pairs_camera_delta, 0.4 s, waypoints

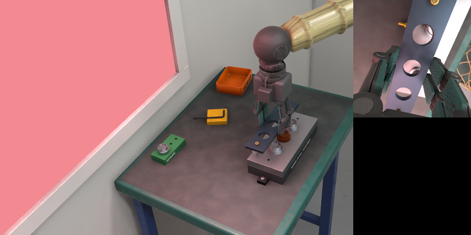R 252 9 1268, 14 77 63, 81 27 -51, 50. Camera 1746, -13 -77 -62

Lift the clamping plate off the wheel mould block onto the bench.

position x=-96 y=+27 z=+18 rotation rx=-0.2 ry=-0.8 rz=-0.3 grip=-10
